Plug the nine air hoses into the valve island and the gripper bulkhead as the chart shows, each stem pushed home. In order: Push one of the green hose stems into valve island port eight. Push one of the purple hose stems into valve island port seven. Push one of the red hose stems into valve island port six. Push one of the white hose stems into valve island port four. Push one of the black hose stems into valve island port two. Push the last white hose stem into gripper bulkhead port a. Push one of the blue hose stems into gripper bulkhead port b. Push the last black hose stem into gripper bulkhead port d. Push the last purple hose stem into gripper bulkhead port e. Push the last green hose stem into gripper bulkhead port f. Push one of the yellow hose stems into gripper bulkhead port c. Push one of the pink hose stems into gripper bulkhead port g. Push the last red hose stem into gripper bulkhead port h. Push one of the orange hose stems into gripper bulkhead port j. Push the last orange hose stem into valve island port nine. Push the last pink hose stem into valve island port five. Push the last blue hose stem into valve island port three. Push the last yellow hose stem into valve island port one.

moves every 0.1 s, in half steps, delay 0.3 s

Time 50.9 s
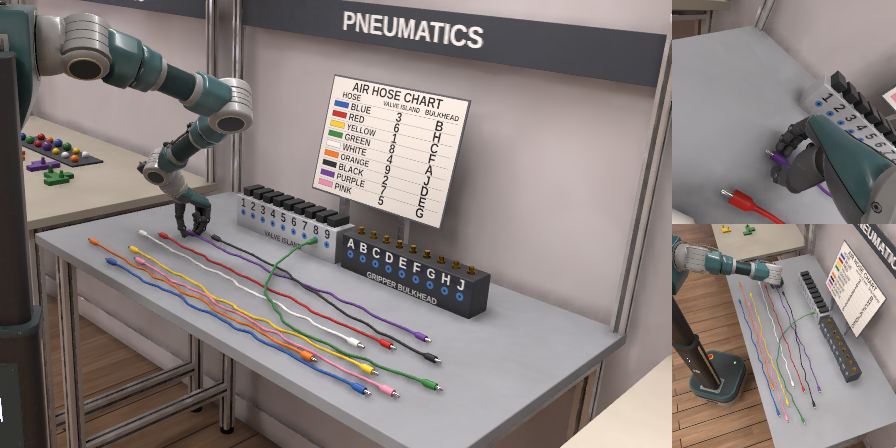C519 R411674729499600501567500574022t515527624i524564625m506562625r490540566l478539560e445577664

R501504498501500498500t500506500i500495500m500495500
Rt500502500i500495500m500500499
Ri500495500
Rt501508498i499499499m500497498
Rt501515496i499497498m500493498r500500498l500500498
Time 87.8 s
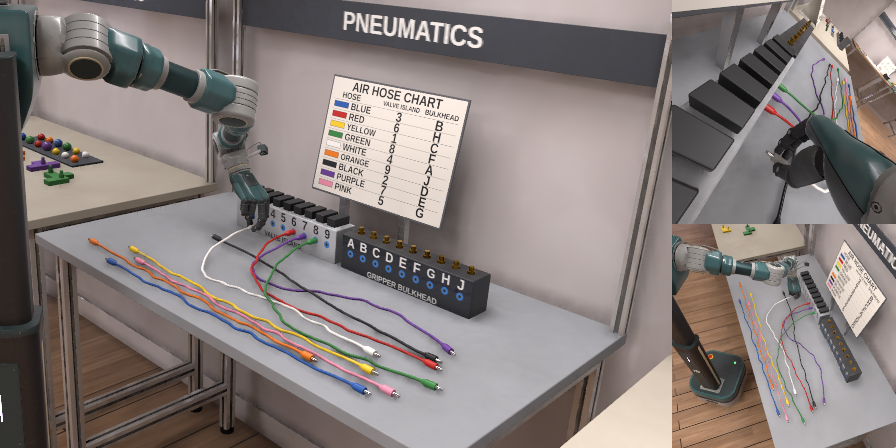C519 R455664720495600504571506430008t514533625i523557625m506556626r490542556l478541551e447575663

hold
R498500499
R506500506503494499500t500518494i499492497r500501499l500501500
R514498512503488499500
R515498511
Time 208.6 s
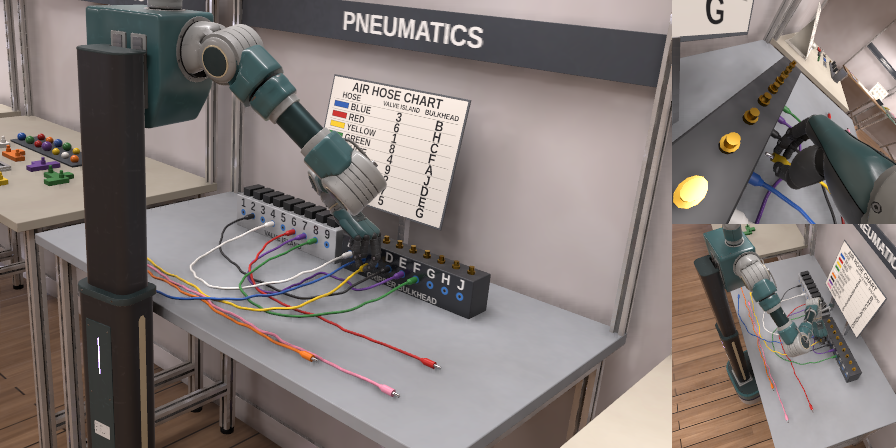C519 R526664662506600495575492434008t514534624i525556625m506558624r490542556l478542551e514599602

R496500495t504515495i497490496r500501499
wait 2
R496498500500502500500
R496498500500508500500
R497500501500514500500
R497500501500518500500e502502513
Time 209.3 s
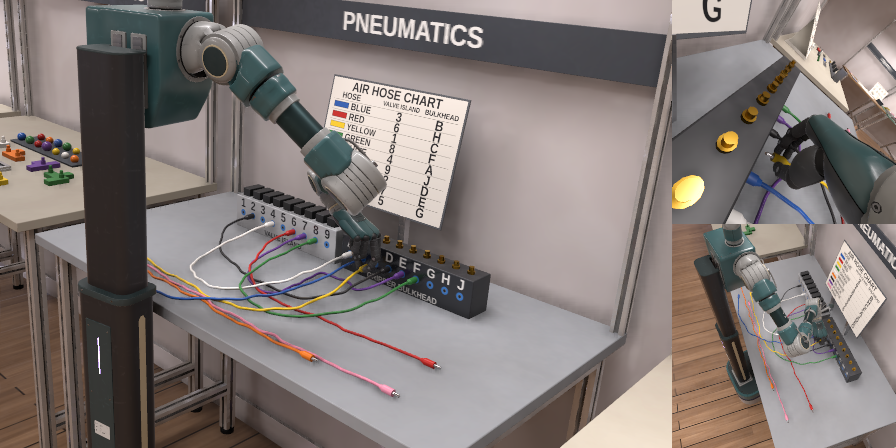C519 R526664662506600495575492434009t515534624i524556625m506558624r490543556l478542551e514599602

R497500501500516500500e508496514
R497498501500510500500
R498498499
hold
hold
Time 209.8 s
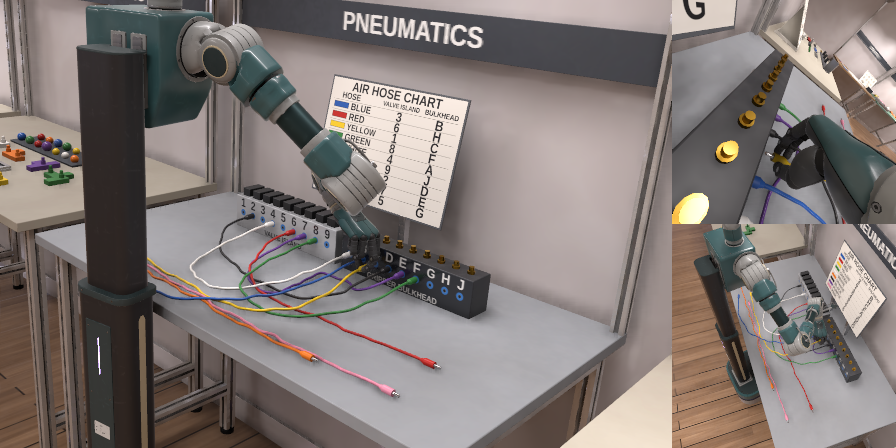C519 R525665662505600494566492426009t515534624i524556625m506558624r490543556l478542551e514600604

hold
hold
R502500508501498498500
R508502514502496497500
R510500515
R508498511
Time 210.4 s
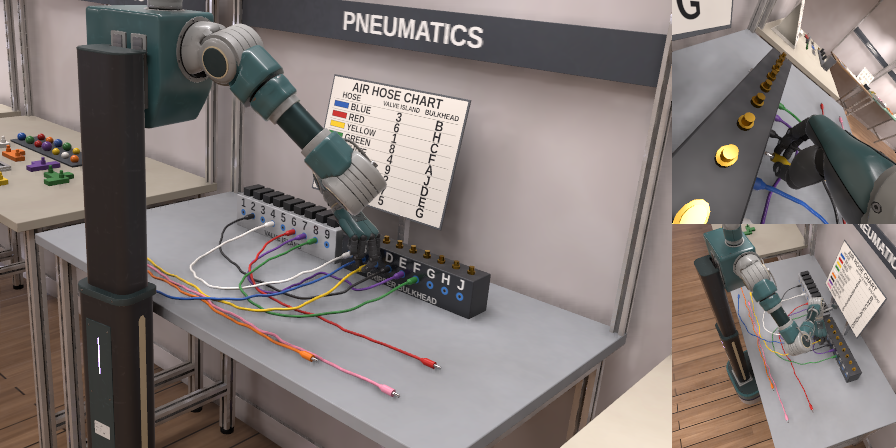C519 R526664662505600494565492425009t515534624i524556625m506558624r490543556l478542551e514600605

R506498510
R505500507
hold
hold
hold
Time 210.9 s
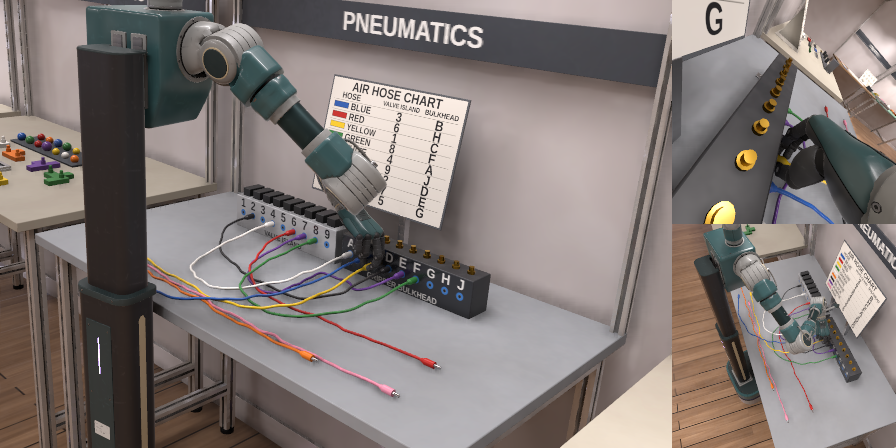C519 R529665666507600495566492426009t515534624i524556625m506558624r490543556l478542551e514600607

R505498512502504497500t505522492i497487495m500491496
R512498520506506494500t505523491i497486494m500490495
R510498519506506494500t506524491
R507498513t507524491i497486494
hold
hold
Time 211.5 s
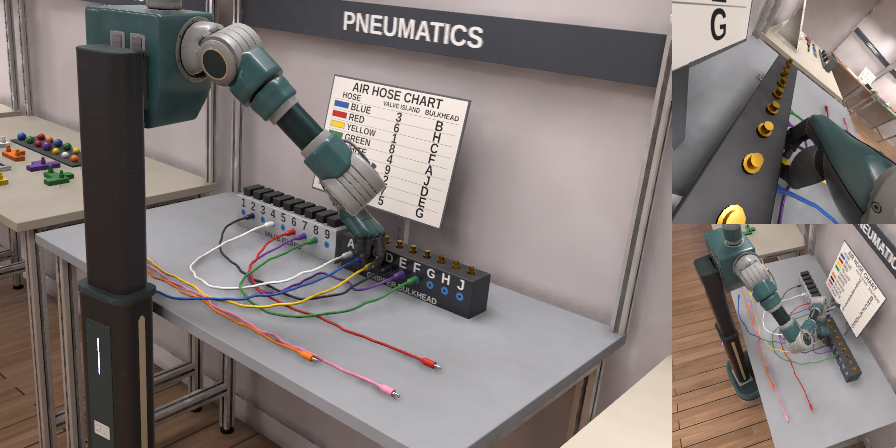C519 R530665667508600496564492424008t513534624i523556625m506558624r490543556l478542551e514601609

R503498504499496502500t507518494i499489496m500492497
R497500496497492505500t503506499i500496499m500497499
R493502492497484505500t500499500i500501500m500501500
R488504489496480503500t499499500
R487504490497486501500t499499500i500502500m500502500
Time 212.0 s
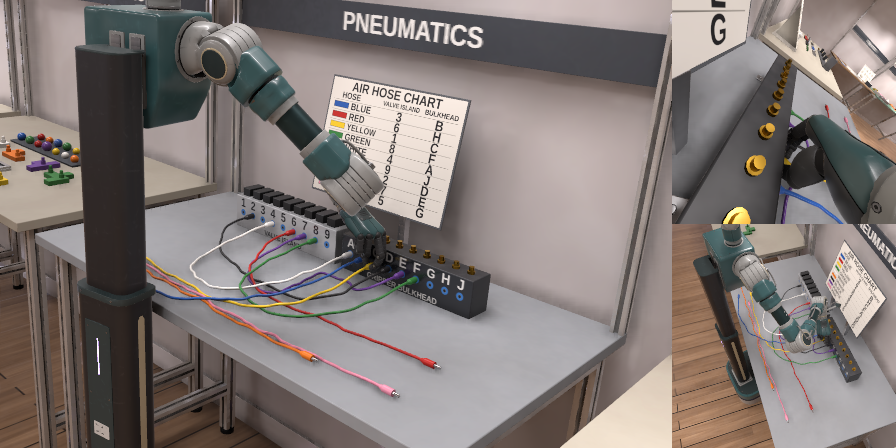C519 R530665668508600496564492424008t513534624i522556625m506558624r490543556l478542551e513601609

Rt499499500i500502500m500503500e506492497
Rt499499499m500501500
hold
Rt502504500i501496500m500499501r500497511l501497509
Ri501494500m500497501
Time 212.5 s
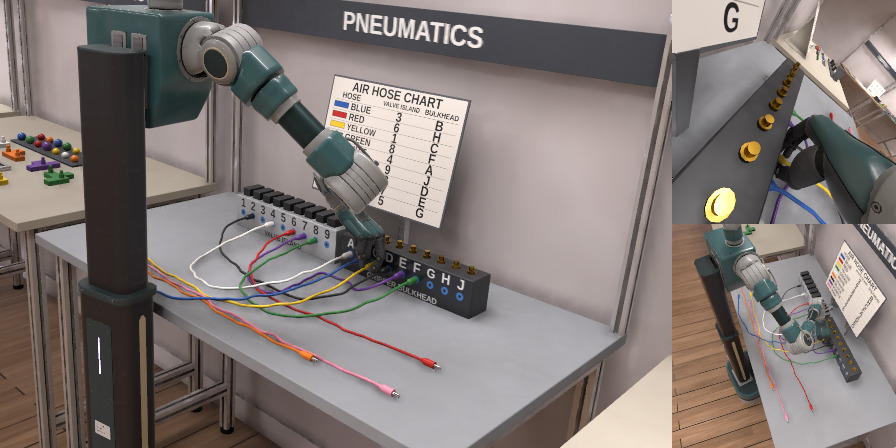C519 R529666666507600495573492432014t513532624i523559626m506561624r490543556l478542551e515599607

Ri501494500m500496501r500499508
Rt502499500i500499499m500495500
Rm500495500
Rm500494500
Rt501511497i499493498m500497498
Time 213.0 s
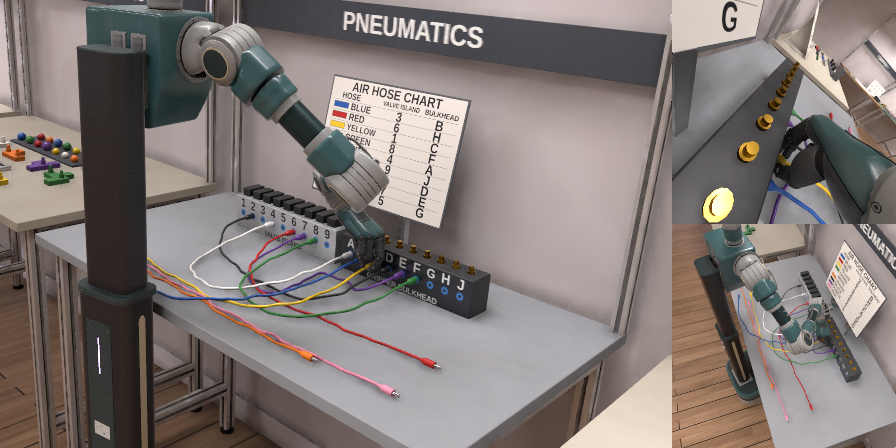C519 R528666666507600495573492432011t514533625i525558627m506558625r490540566l479539559e515599606

Rt503526491i497486496m499492495r500500497l500500498
Rt505538482i496480492m498485490
Rt506539480i495478490m498482489r500500497l501500497
Rt506539480r500500497
Rr500500497l501501498
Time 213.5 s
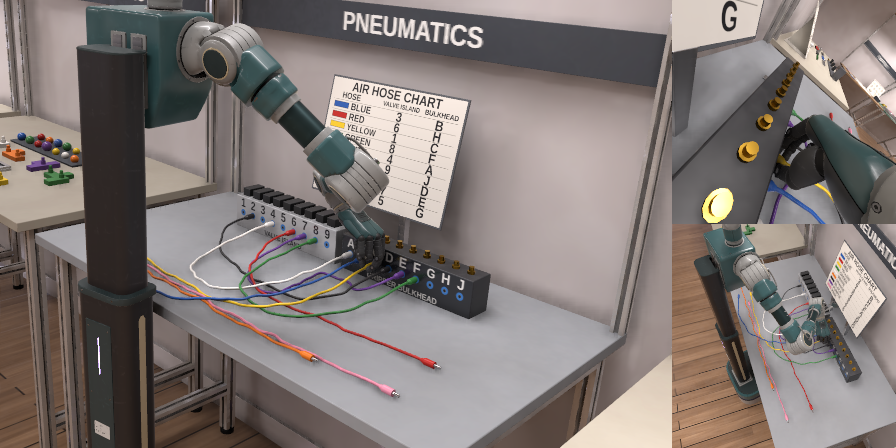C519 R528666666507600495573492432008t514533624i524557626m506555625r490540565l479539559e515599607

R499498506500502500500i494477490m496481489r500500497l500500498
R504496514500504500500i495476489r500500497l500500498
R509494521502508501500
R513494530503508499500t506539479m497480488r500501497l500501498
R516494537501508498500
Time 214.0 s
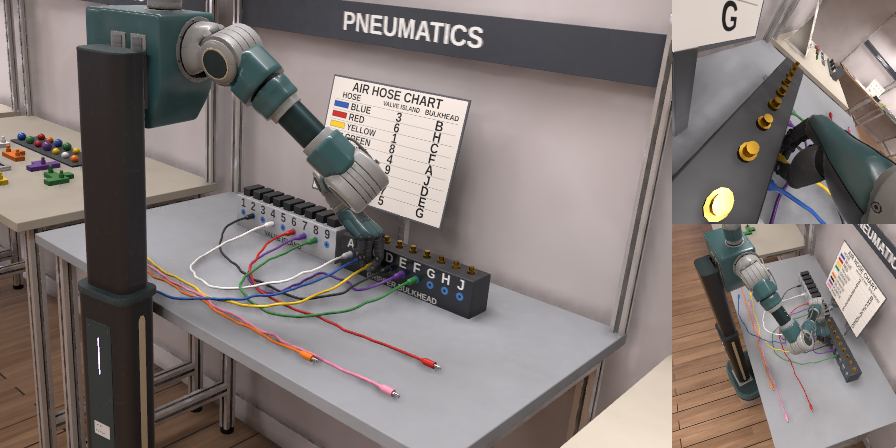C519 R528666666506600495572492431006t514535624i524557626m508555625r490540561l479540555e515599607

R513494535
R509494528r499501499l500501498
hold
hold
R506496510505490498500m497479488r500502499
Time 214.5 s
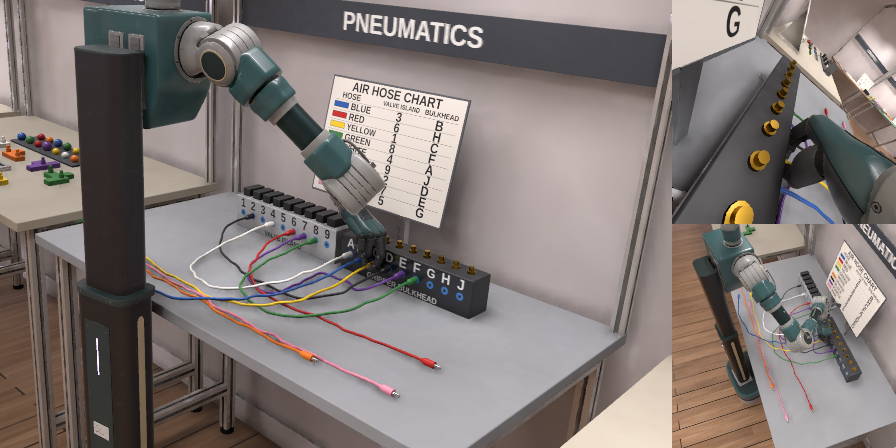C519 R529665668505600492567491426006t512536624i525556626m507556626r490541557l479541553e514602611

R499498497505484498500
R495498493503486499500
R491498491
hold
hold
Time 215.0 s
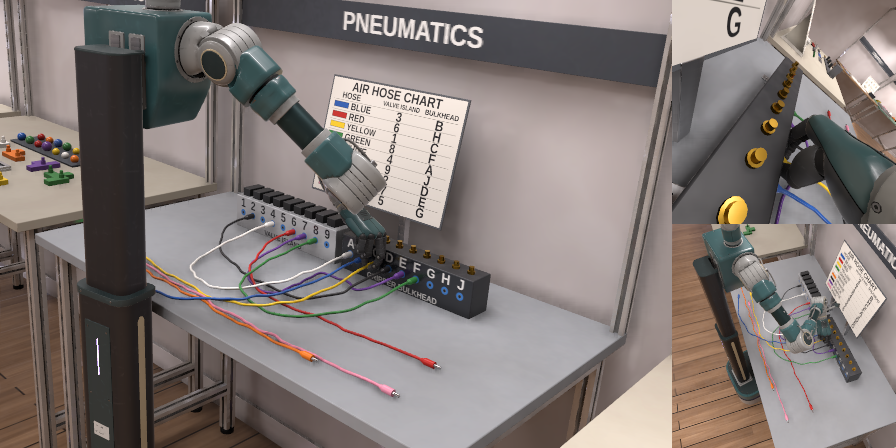C519 R529665667506600494571492430006t513535624i525556626m507556625r490543556l478541551e515600609

R494498499t505539481i493478491
R496500500t504528488i495485493m498489493r500499502l500499501
Rt501504498i497502498m499505498r500499504l501498506
R493496496t500486501i498515499m500516500r500496507l501498505
R490484490t500483501i499516499m500517500r500498507
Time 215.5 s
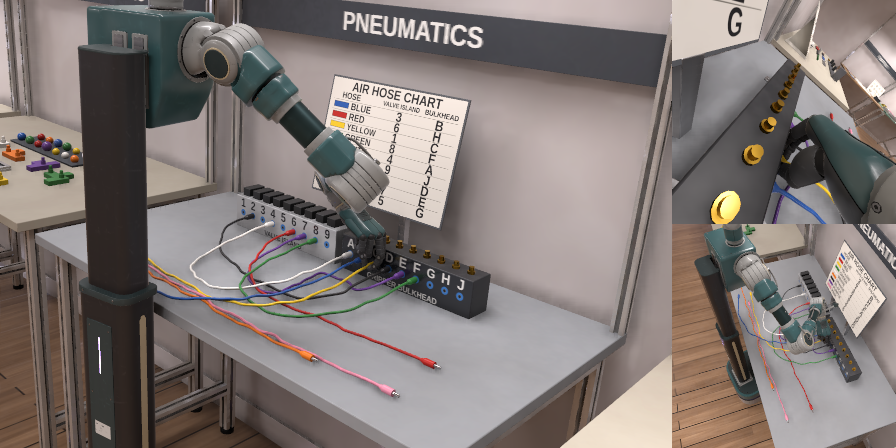C519 R529665667506600495573492432006t515535624i526556627m507555625r490543556l478541551e515599607

R486470483t499483500i499515499m500514501r500499505l500500502
R479458477501504498500t500493500i499506500m500505501r500501503e524464486
R467450468503510499500t500499500i500501500m500501500r500500502l500500502e547432494
R458450452502518501500l500500502e554414493
R455456433499524502500i500499500e542418482
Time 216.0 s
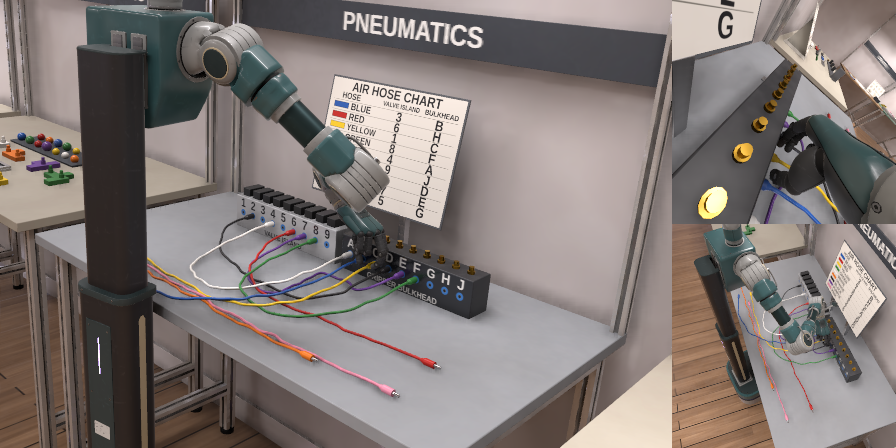C519 R528662665506600495573492432038t515520625i524573625m507573625r490540564l479539556e515598605

R466468421499528502500t500501500e524434465
R482482417501530503500e506448448
R493494418501530503500e490466435
R501498428501526503500e481476432
R507502435499522502500e474486435
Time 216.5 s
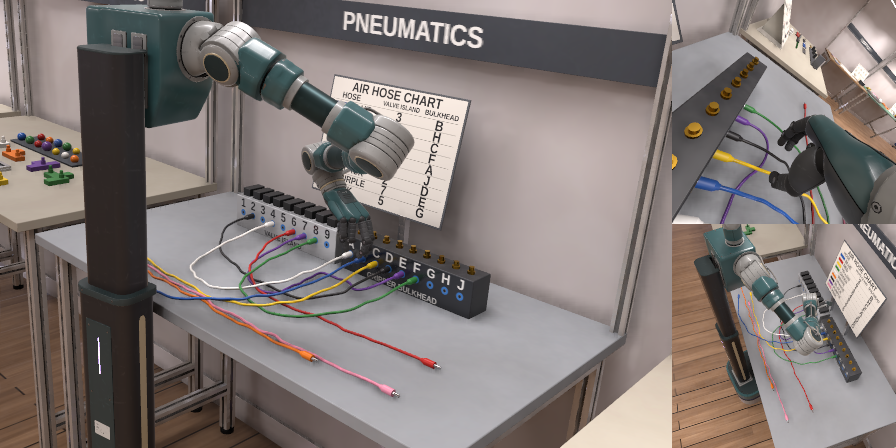C519 R518651651506600495560493421040t515519625i524574625m507574625r490540566l478539559e526580601

R508504436500520500500e472484436
R508504436500520500500e472480439
R508504436500520500500e474474444
R508504436500522500500e474472449
R508504436500522500500e473472450
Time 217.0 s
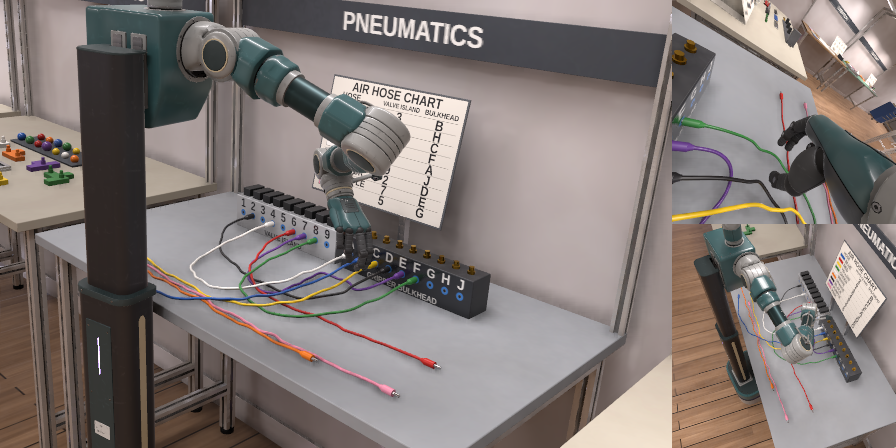C519 R519651631502600495540495409039t515520625i524574625m507574625r490540566l478539559e520574583

R509504430500522500500e457484442
R510504421501524498500e427508430
R511506415501528498500e400532424
R514506398501534498500e378546427
R517508383501538498500e365556443
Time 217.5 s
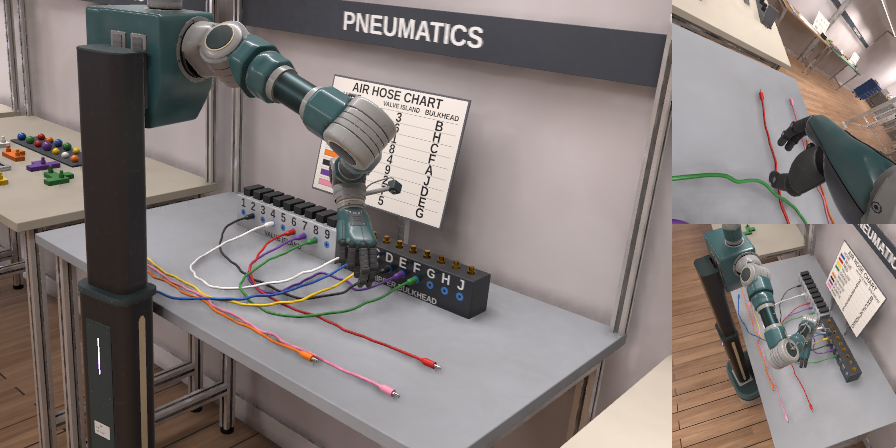C519 R523652613501600496521496402039t515520625i524574625m507574625r490540566l478539559e512568568

R518508377500540500500e374558464
R517510379503540499500e406536480
R517510379501540498500e431530492
R519510380501540498500e455522498
R518514389501540498500
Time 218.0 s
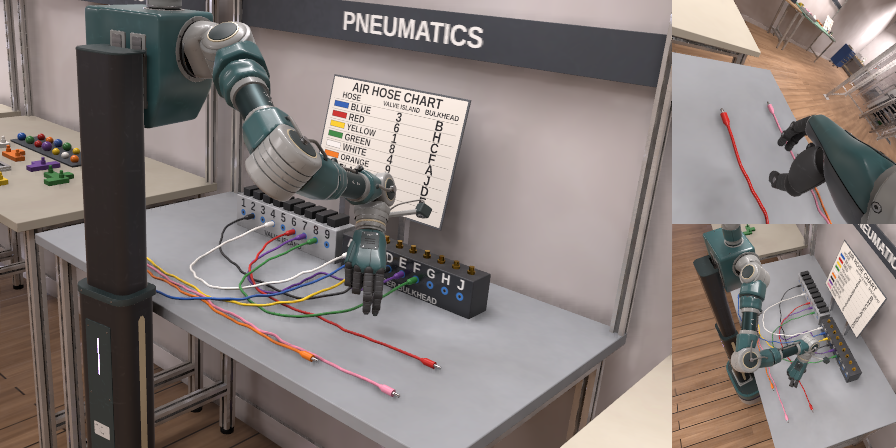C519 R527654584499600498488498401039t515520625i524574625m507574625r490540566l478539559e480579552

R517520400501540498500
R512532429501532498500
R506544460500520500500
R503546486498512499500
R500542500498510499500
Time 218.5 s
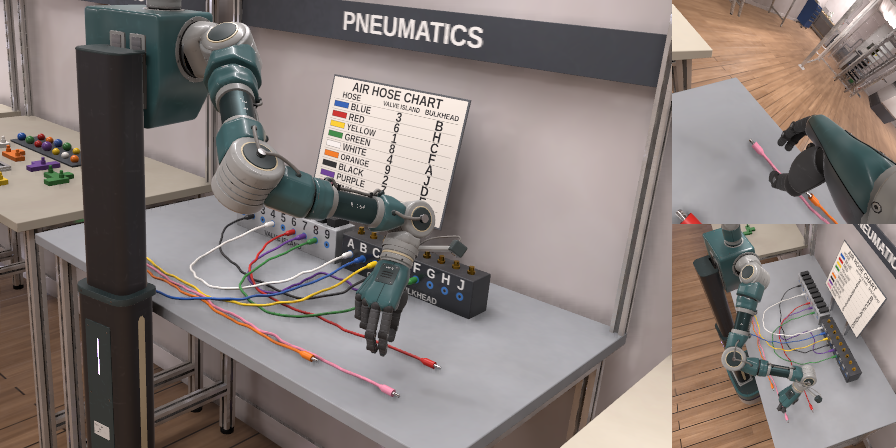C519 R532658551499600501452500412039t515520625i524574625m507574625r490540566l478539559e469584550

R500526504
hold
hold
hold
hold
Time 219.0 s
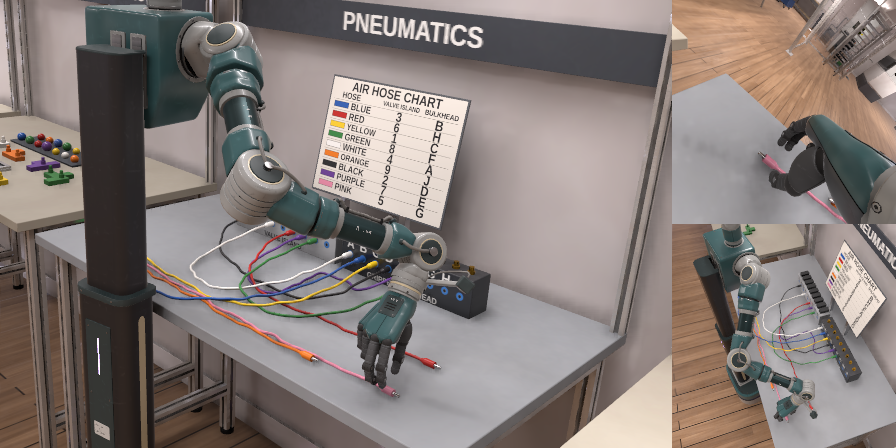C519 R533669545499600501441500419039t515520625i524574625m507574625r490540566l478539559e472590554

R500498504
R501498507
hold
hold
hold
R502508501t500505500i500496500m500496500
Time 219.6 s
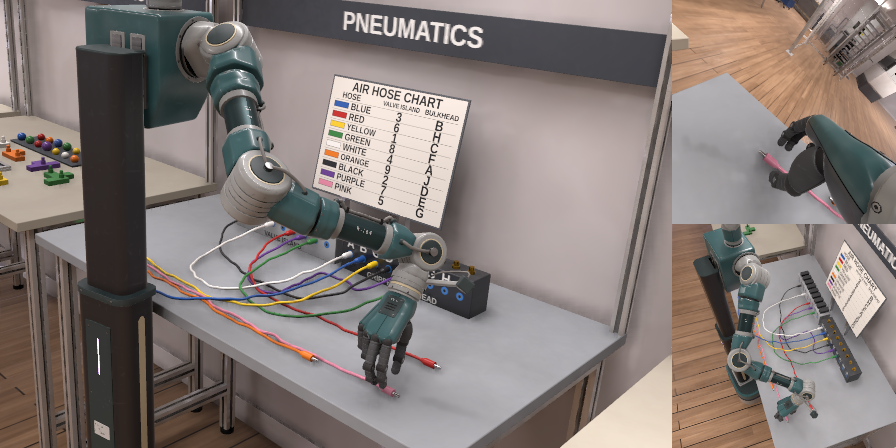C519 R533669546500600501441500419039t515520625i524574625m507574625r490540566l478539559e472590555

R503516499499500497500t500506500i500495500m500495500
R503520499i500495500m500495500e510504506
R500522500t500505500i500495500m500495500
R499518502t500505500i500495500m500495500
R498514503t500505500i500495500m500495500
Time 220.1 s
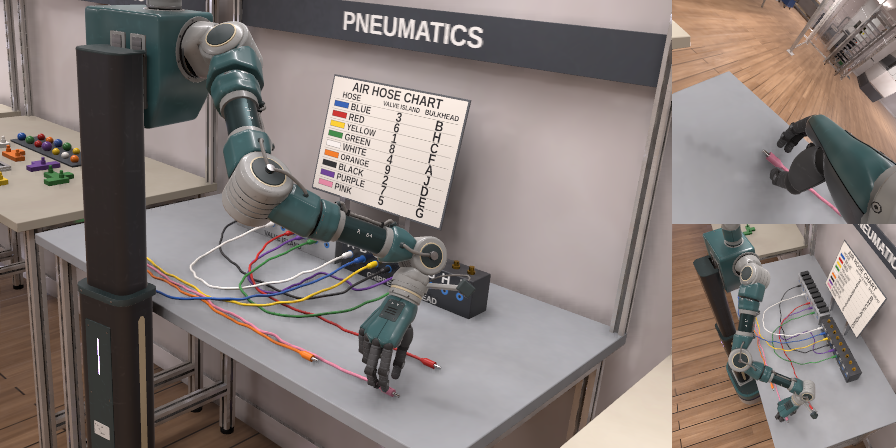C519 R534671546501600501441501419031t515524625i524570625m507570625r490540566l478539559e472591555

R498508503t500505500i500495500m500495500
Rt500505500i500495500m500495500
Rt500505500i500495500m500495500
Rt500506500i500495500m500495500
Rt500507499i500495500m500495500
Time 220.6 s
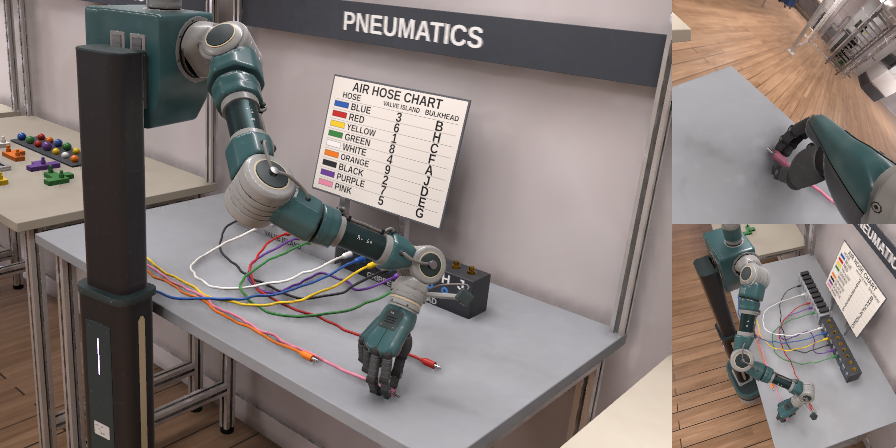C519 R534675546501600501442501419017t515531625i524562625m507562625r490540566l478539559e474592556

Rt500502499i500499500m500497500
Rt501509497i499497498m499498498r500500499
Rt501516495i499494497m499495497r500500497l501500498
Rt502521493i498492497m499493496
Rt502519494r500500497l501501497
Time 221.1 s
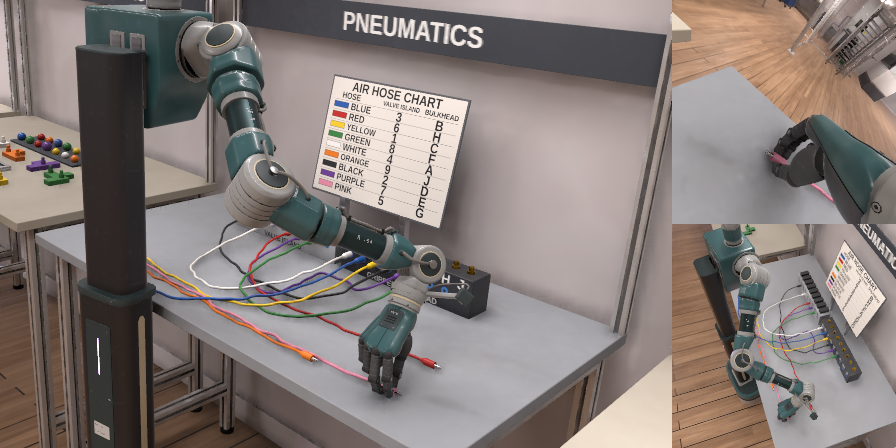C519 R534675546501600501442501419011t515532625i524558626m507557626r490540566l478539559e474592556

R497500501r500500497
R497492501i499491497r500500497l500500498
R496482503r500500497l500500498
R498466512500496500500
R498454524500492500500r500501497l500501498
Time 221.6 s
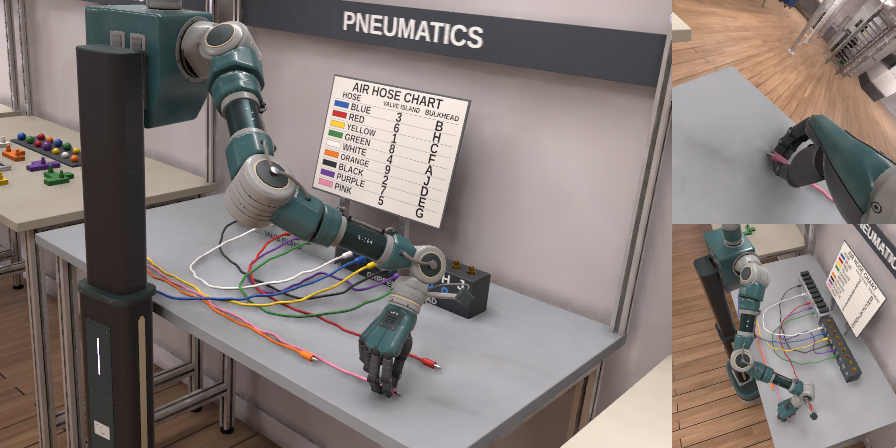C519 R534675546501600501441501419009t515534625i523558625m506557625r490540562l479540556e474592556

R501446539500486500500
R502444554500480500500e503476486
R505454565500470500500r500501498l500501498
R505468574502462501500
R504486580502456501500
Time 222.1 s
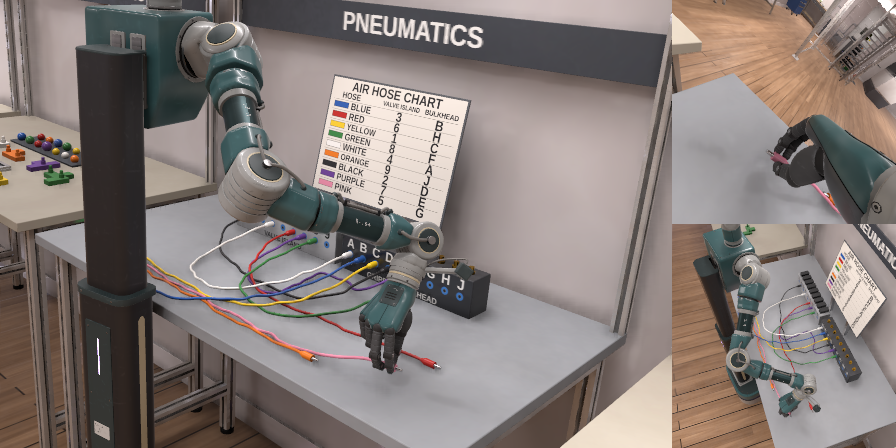C519 R534665550501600501446501416009t515534625i524558625m506558625r490541558l479541553e471589553

R503498582502452501500r499502499
R504502583502450501500e527486501
R505502585502448501500e533484502
R505502585502448501500e534488505
R503502584503450502500e536490509
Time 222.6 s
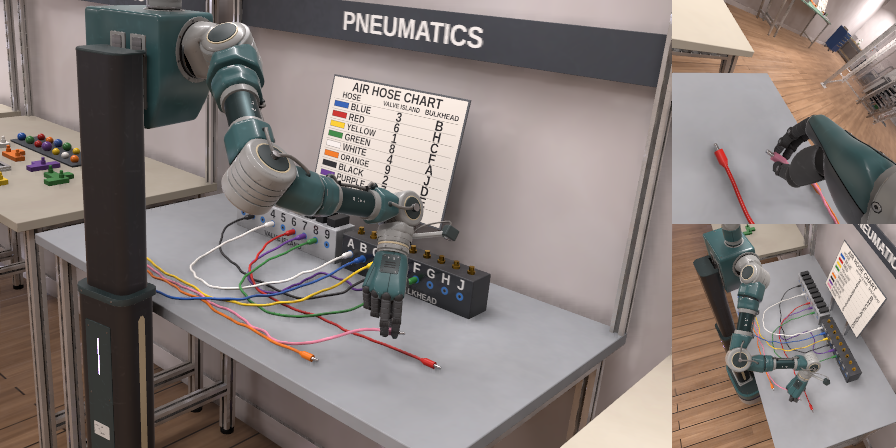C519 R536658572501600502485502401009t515534625i524558625m506558625r490542556l478542551e473584552

R503504584503450502500e540490511
R503504584502450501500e542490514
R506502584502450501500e543492517
R506502584503448502500e545488518
R509502583503448502500e548486520
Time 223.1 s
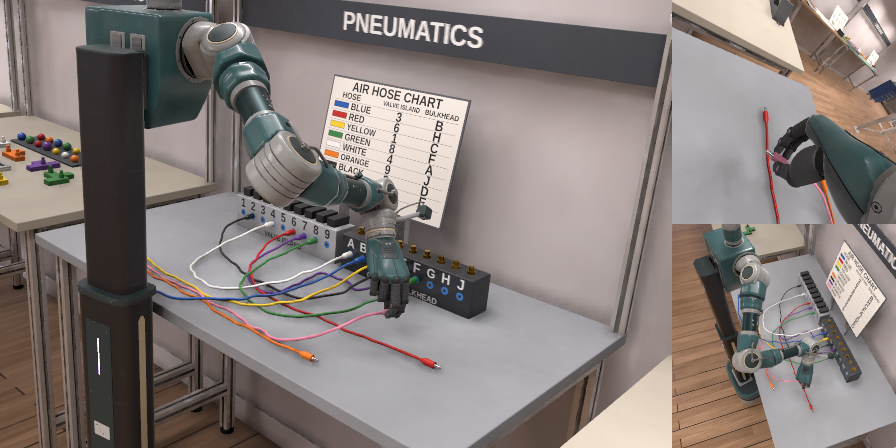C519 R537659594499600503533503406009t515534625i524558625m506558625r490543556l478542551e483581553

R513504580503450499500e549490527
R526508576503468499500e549504536
R539510570502486501500
R550512567
R554514562503498499500
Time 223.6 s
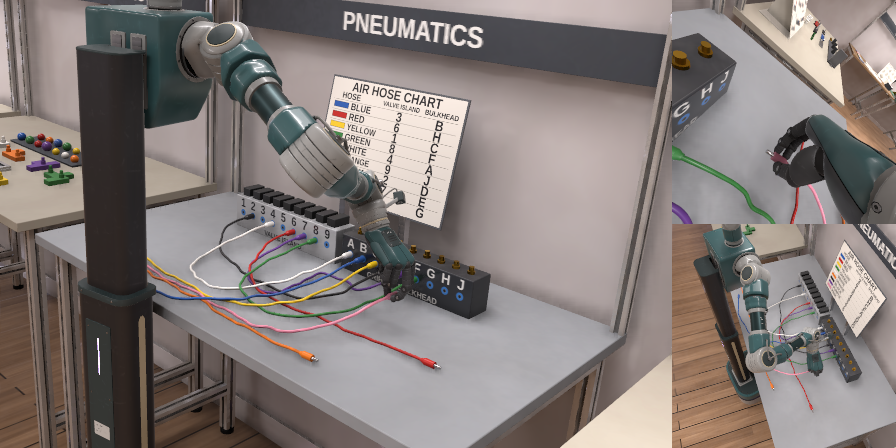C519 R540660616497600503572505431009t515534625i524558625m506558625r490543556l478542551e496578559

R548512554
R537508541501498498500
R520504522e512510523
R505500507
hold
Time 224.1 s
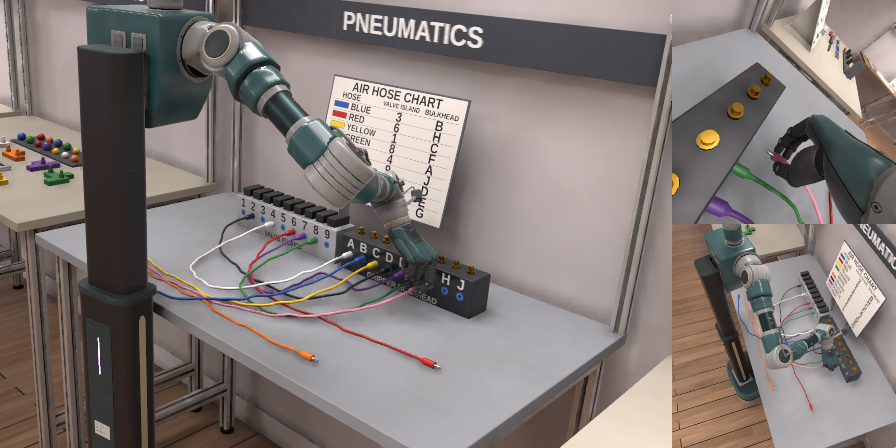C519 R553664633496600504575506434009t515534625i524558625m506558625r490543556l478542551e506587573

hold
hold
hold
R497500498
R495500497
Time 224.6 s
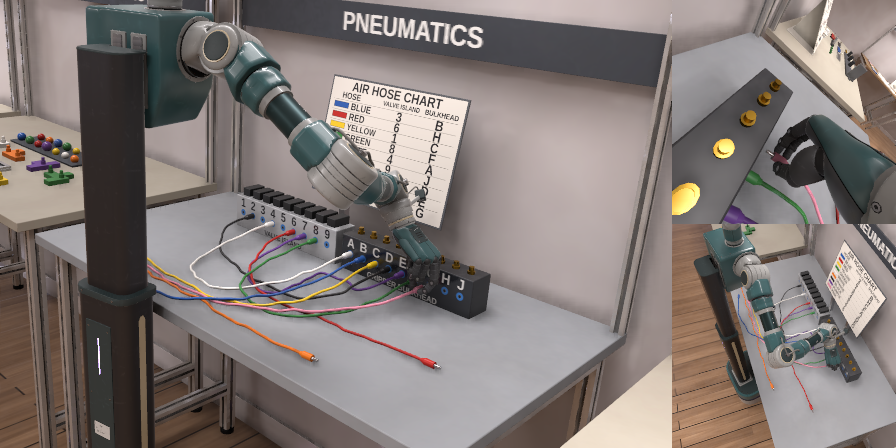C519 R555664635497600504575505434009t515534625i524558625m506558625r490543556l478542551e507588576

hold
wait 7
R505500507504498497500
R510500515507498495500
R510498515
R508498514
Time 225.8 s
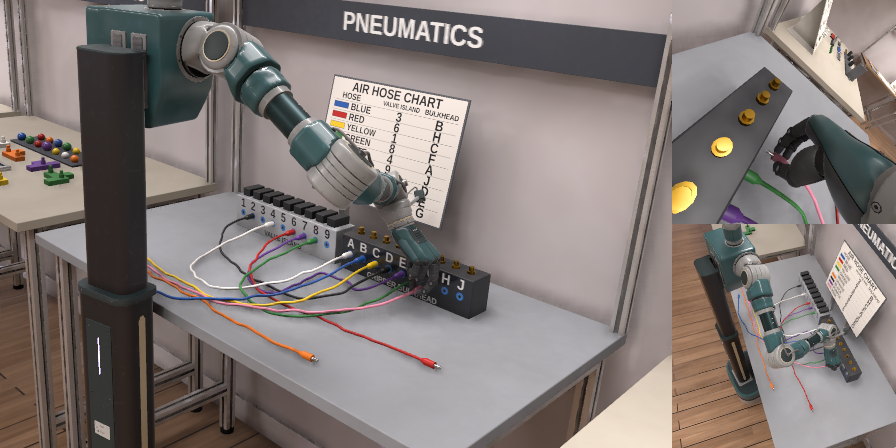C519 R555664635497600504575505434009t515534625i524558625m506558625r490543556l478542551e507588576

R506500510
R505500507
hold
R499498502501500498500
hold
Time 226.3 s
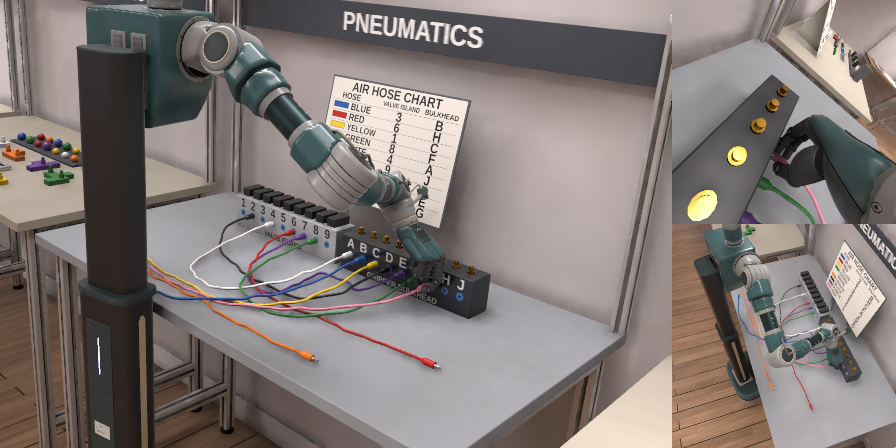C519 R558664638499600508576506435009t515534625i524558625m506558625r490543556l478542551e507590578

hold
Rt502517494i498490496m500492496
hold
R499498502t502520493i497489496m500491496
R505498512502508497500t503525490i497487495m499489495
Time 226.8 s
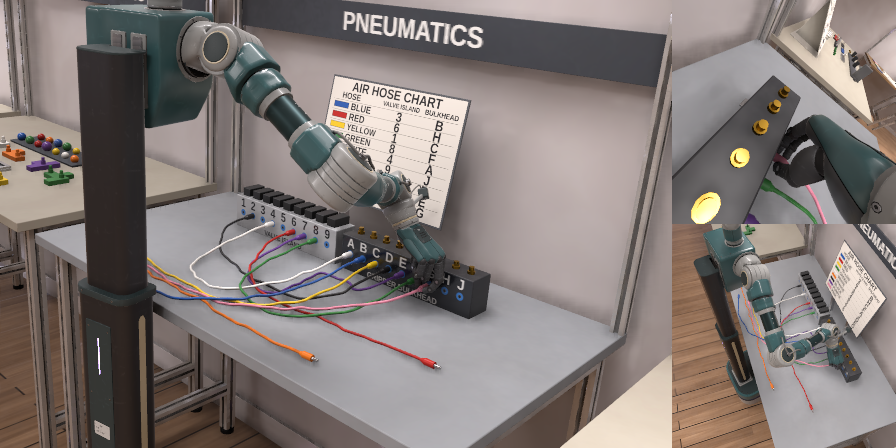C519 R558665639499600508576506435009t515534625i524558625m506558625r490543556l478542551e507590578

R511496522506516494500t503526490
R510496519505512496500
Rt505526490m500488494
hold
hold
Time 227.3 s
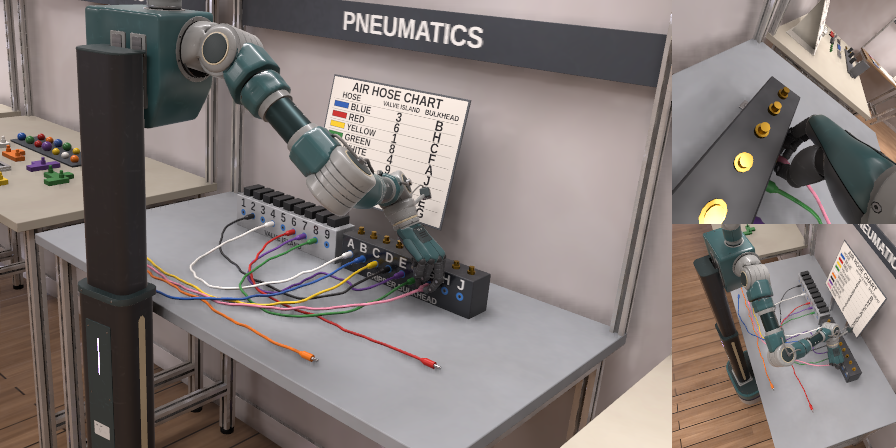C519 R559665640501600509573505432008t513535624i523557625m506557625r490543556l478542551e507593580

hold
hold
R503498504499496502500t504516495i499492497m499492497
R499500497495492504500t501503499i500499499m500499499
R493502492494494506500t500499500i500501500m500501500
R488504489494496506500t499499500i500502500m500502500
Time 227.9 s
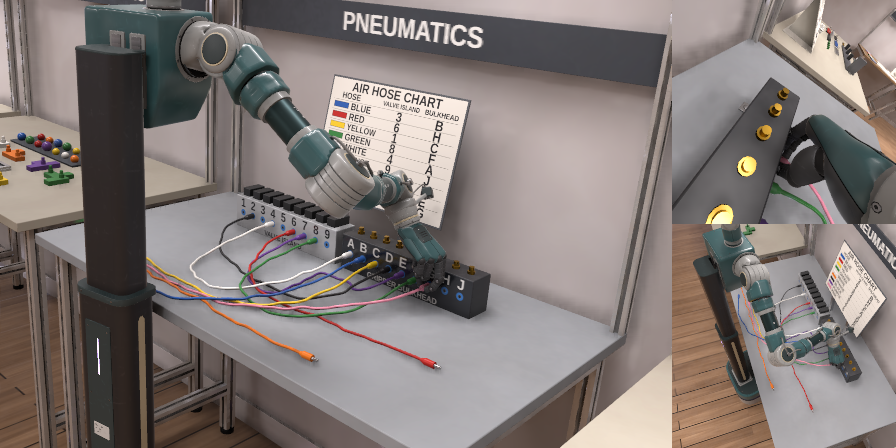C519 R560665640502600509570506429008t512535624i523557625m506558625r490543556l478542551e507593581

R490504490495498504500t499499500i500502500m500502500
R492502493496500503500t499498500i500502500m500503500
Rt499498499i500502500
Rt499498499
hold
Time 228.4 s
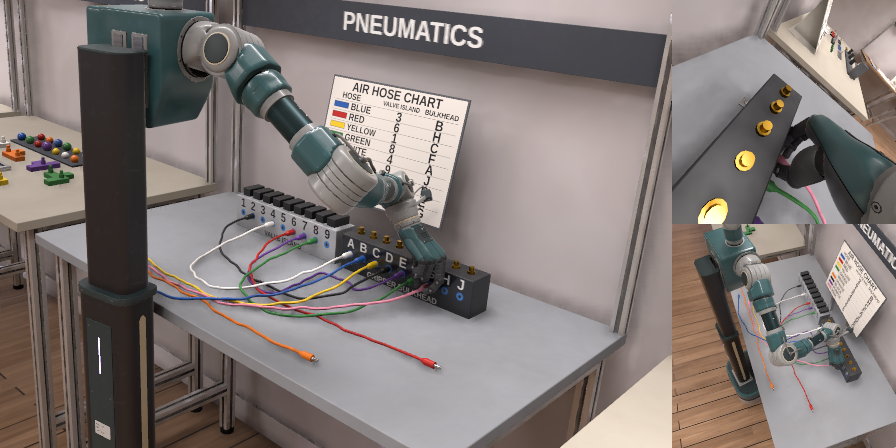C519 R558666639497600505573506432013t513532625i523560625m506560625r490543556l478542551e508592581

Rt503504500i501498500m500497500r500497510l501497509
Rt503505500i501496500m500495500
Rt502500500i501496500m500495500
Ri500495500m500495500
Ri500495500m500495500
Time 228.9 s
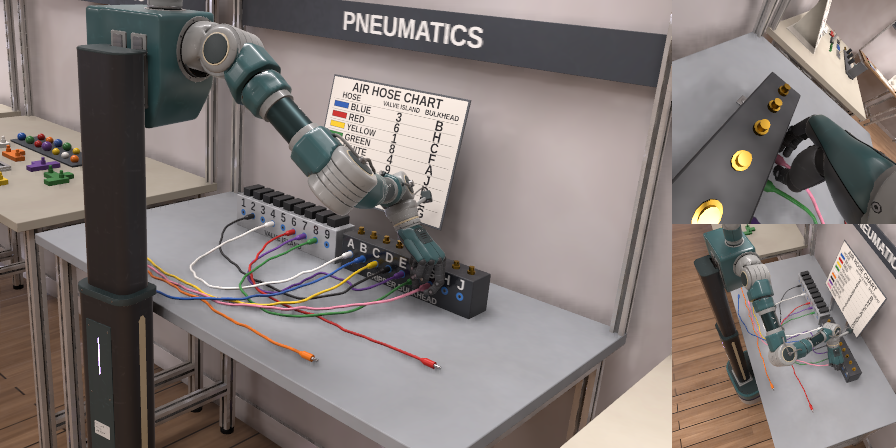C519 R558666638496600504573506432017t512530624i523561625m506561625r490542558l478541553e508592581

Rt501500500i500498500m500495500
Rt502507499i499496499m500498499
Rt503523493i497490496m499492495r500500498l500500498
Rt505536484i496483492m498486491r500500497l501500497
Rt506540480i495479490m498482489
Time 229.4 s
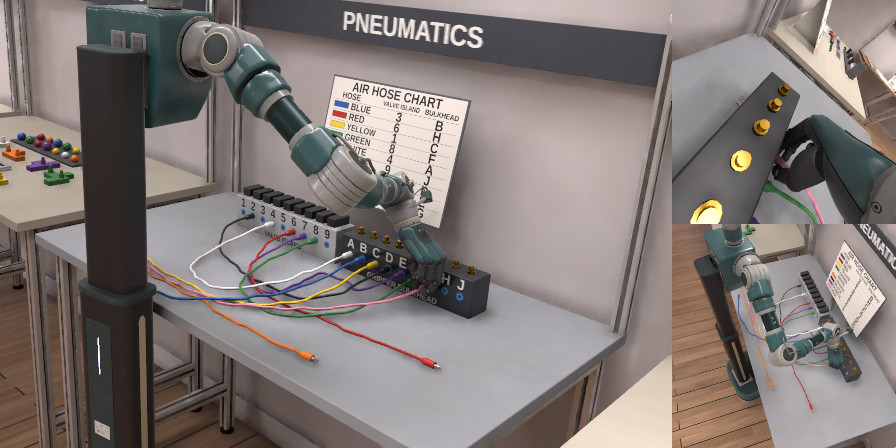C519 R558666638496600504573506432011t514529624i524556626m506554626r490540566l479539560e508592581

Rr500500497l501501497
R500498504t505539480r500500497
R499496506501502498500t505539480i493479490m497481489l500500498
R503496515501504498500m497480489r500501497l500500498
R510494524500506500500
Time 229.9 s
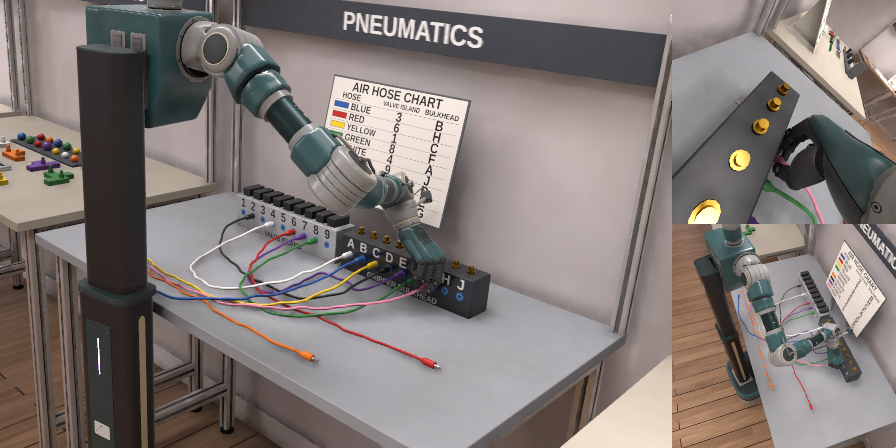C519 R558666638496600504573506432006t515533624i526555625m508553625r490540562l479539557e507592580

R515492531501508498500t507540480i495478490r500501497l500501498
R519492536504508497500
R518492533504504497500e511506522
Ri493477489m498478487r500501499l500501498
R510492526
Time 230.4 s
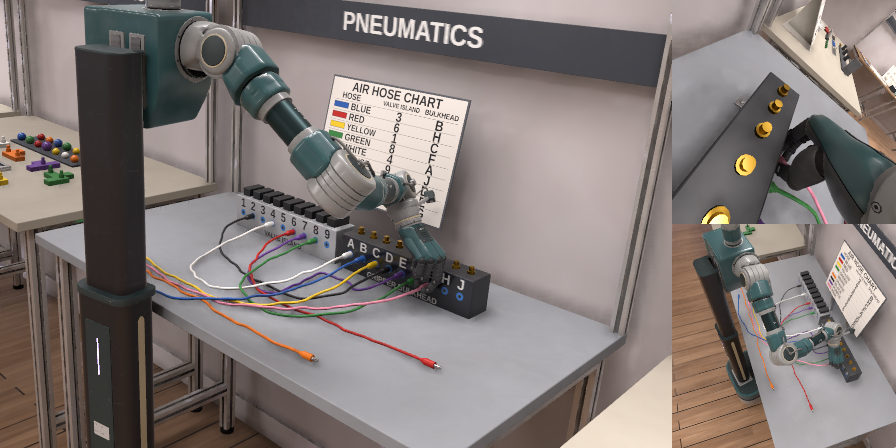C519 R559665639496600503569505428006t512533624i523555626m506554626r490541558l479540553e508595584

hold
R510494524r500501499l500501500
R505496512505490498500
R498498499505482498500
R494498494504486497500
